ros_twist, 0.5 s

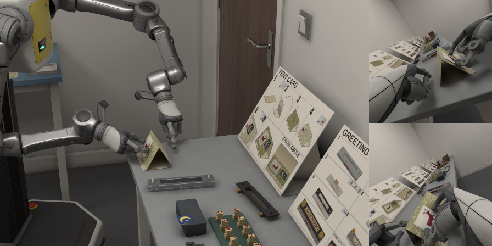R 534 -266 44, 87 31 -38, 33 -94 0, 31, tips 14 19 124, 16 83 124, 7 48 68, -11 46 60. L 604 -170 12, 6 -20 -98, -52 83 -20, 0, tips 27 -85 102, 31 -118 131, 5 -44 71, -11 -41 63. Base. Camera 832 -2085 969, -8 91 -42, 100 9 -1

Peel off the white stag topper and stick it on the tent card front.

right_twist: {linear: {x: -0.009, y: -0.004, z: 0.005}, angular: {x: 0.00, y: 0.00, z: 0.00}}
right_gripper: {position: 0.032}
right_thumb: {thumb_x: -0.006, thumb_y: -0.033, thumb_z: 0.008}
right_index: {index_x: -0.004, index_y: 0.031, index_z: 0.010}
right_middle: {middle_x: 0.000, middle_y: 0.000, middle_z: 0.000}
right_ring: {ring_x: 0.000, ring_y: 0.000, ring_z: 0.000}
left_twist: {linear: {x: 0.009, y: 0.003, z: 0.040}, angular: {x: 0.00, y: 0.00, z: 0.00}}
left_gripper: {position: 0.000}
left_thumb: {thumb_x: 0.000, thumb_y: 0.000, thumb_z: 0.000}
left_index: {index_x: 0.000, index_y: 0.000, index_z: 0.000}
left_middle: {middle_x: 0.000, middle_y: 0.000, middle_z: 0.000}
left_ring: {ring_x: 0.000, ring_y: 0.000, ring_z: 0.000}
cmd_vel: {linear: {x: 0.000, y: 0.000}, angular: {z: 0.000}}
